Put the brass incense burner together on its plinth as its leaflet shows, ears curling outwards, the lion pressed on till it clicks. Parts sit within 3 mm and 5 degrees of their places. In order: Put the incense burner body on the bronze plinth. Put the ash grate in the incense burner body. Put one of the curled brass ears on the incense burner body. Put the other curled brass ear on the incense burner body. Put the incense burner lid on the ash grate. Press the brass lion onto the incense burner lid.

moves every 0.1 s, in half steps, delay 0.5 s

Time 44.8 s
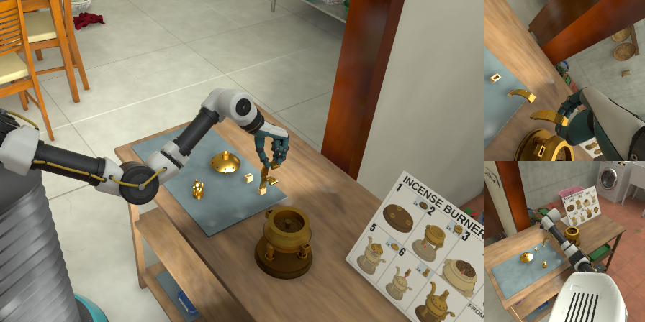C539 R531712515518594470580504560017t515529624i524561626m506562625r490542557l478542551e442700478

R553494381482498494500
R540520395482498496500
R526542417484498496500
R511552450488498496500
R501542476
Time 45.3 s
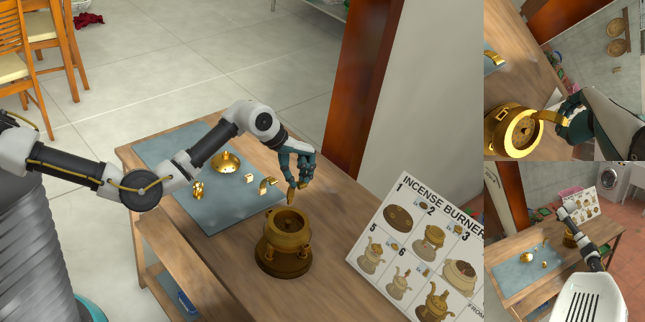C539 R546704486523589461581505559017t515529624i524561626m506562625r490542556l478542551e448691462

R494524494496500498500
R494506500
hold
hold
hold
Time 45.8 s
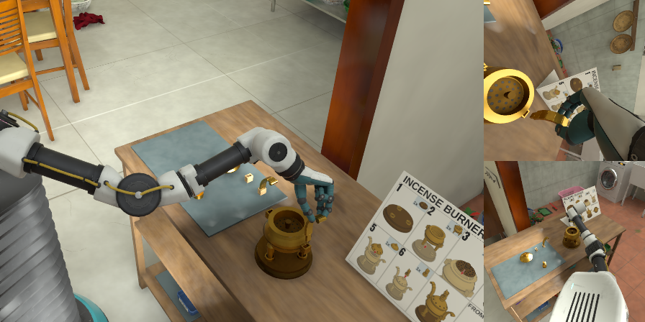C539 R554712465526583451580510559017t515529624i524561626m506562625r490542556l478542551e449687454

hold
hold
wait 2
R494496500502500502500
R494500500506498504500
R494504500508498506500
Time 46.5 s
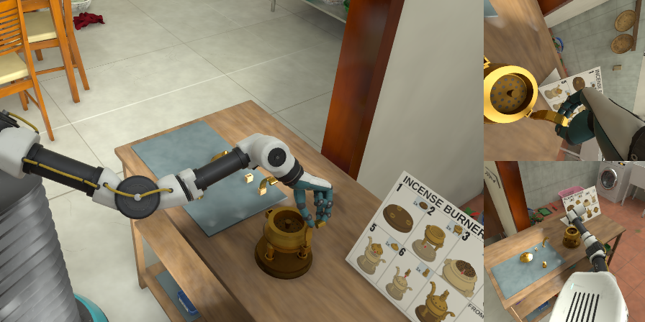C539 R554714465527582450580510559017t515529624i524561626m506562625r490542556l478542551e448689454

R494506498
R494504500
R496502504i497485494m499491496r500501499
R496498506
R496496508
R496494506502500500500
R496496498506500500500
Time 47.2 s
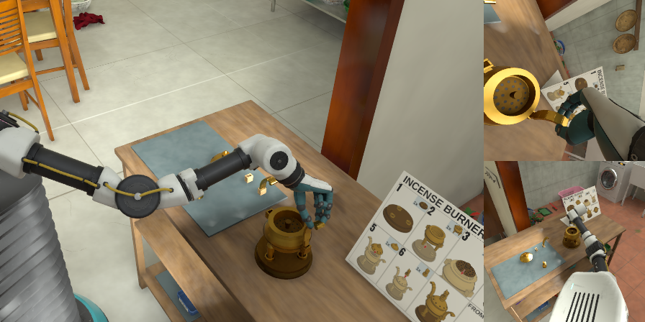C539 R554716465524585453579510560017t515529624i524561626m506562625r490542556l478542551e448688454

R496498490508500500500
R496500486510500502500
R498502488512500502500
R496500488512500502500
R496500486512500502500
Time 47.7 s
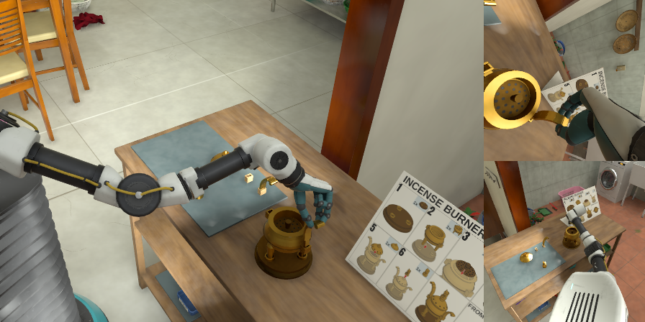C539 R554717467524585454579510560017t515529624i522561626m506562625r490543556l478542551e448688456

R496498488512502502500
R496500486512502502500
R496500488510500502500
R496500488510500502500
R494502490t502523492
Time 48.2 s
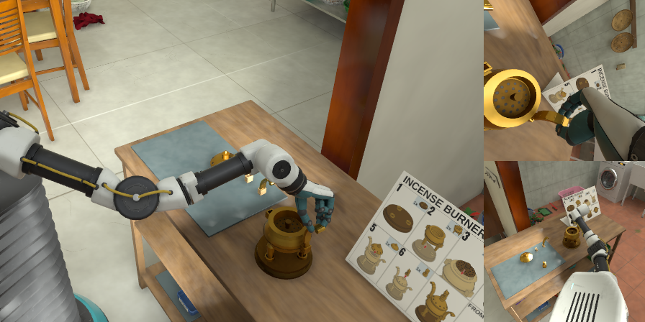C539 R555718465523589460579506561017t515529624i522561626m506562625r490543556l478542551e448687451

R494504492506500500500
R494504494506500500500
R494502494
R494502496504500500500
R494502496504500500500
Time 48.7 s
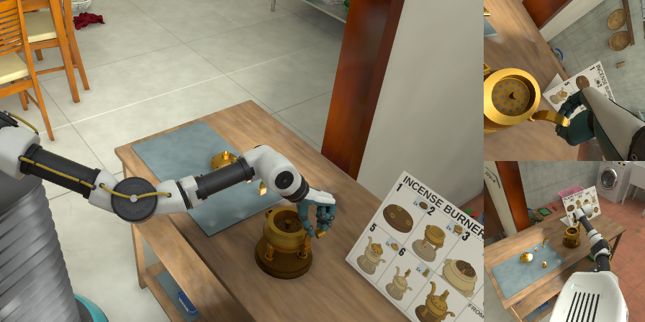C539 R555719462521593469579502561017t515529624i522561626m506562625r490543556l478542551e448685447

hold
hold
hold
hold
Rt501523492i499484493
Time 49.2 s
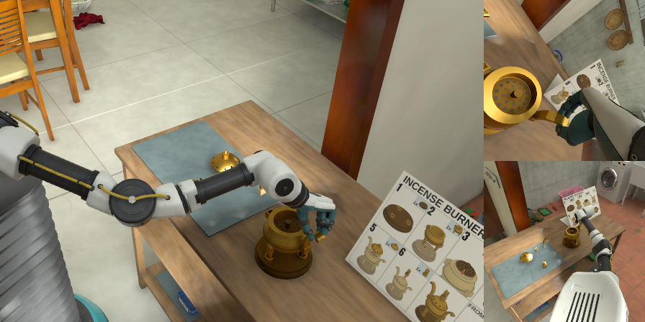C539 R555721461521594473579500561017t515529624i522561626m506562625r490543556l478542551e448684445

R492496500
hold
hold
R492494498t502519494i498488496m500493498
Rt501507498i499495499m500497499
Rt500499500i500501500m500501500
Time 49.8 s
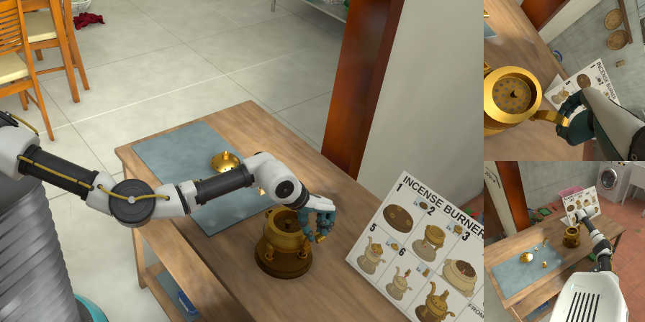C539 R555722461521594474580499561017t514529624i523560625m506562625r490543556l478542551e448684444

Rt499497500i500503500m500503500
Rt499496500i500505500m500505500
Rt500493500i500510500m500508500r500499502l500500502
Rt501496500r500498506l501498505
Ri500505500r500499504l501497506
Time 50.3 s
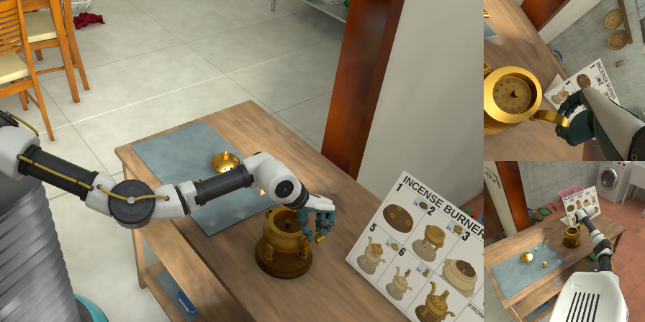C539 R555722461521594474580499561018t515528624i524561625m506562625r490543556l478542551e448684443

R494492500t501501500r500499506l500499503
R490476506r500499505l500500502
R484460516498502500500m501500500r500499505l500500502
R473462539494508500500r500500502
R459478563490516502500r500500501
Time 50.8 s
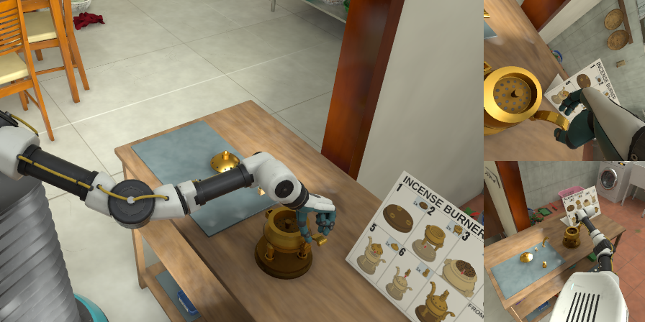C539 R555722461521594474580499561034t514522624i524571625m506570625r490541559l478541554e448684443

R444502585488522502500l500500501
R432514599486526502500
R422520604488528500500
R418520602488530500500l501499501
R416520598490532498500
